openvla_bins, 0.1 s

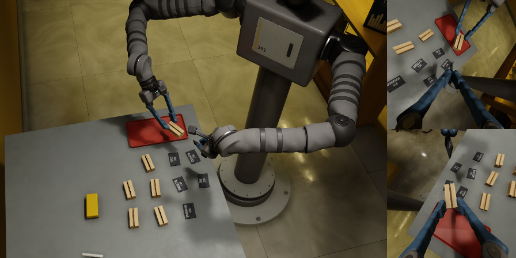R -92 -25 1665, 41 81 42, -66 58 -48, 28. L 33 55 1541, -28 7 96, 54 -81 22, 2. Camera 1443, 6 -61 -79

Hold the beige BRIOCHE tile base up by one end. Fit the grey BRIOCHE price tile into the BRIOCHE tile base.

131 130 127 128 128 128 0 122 123 133 128 130 131 0
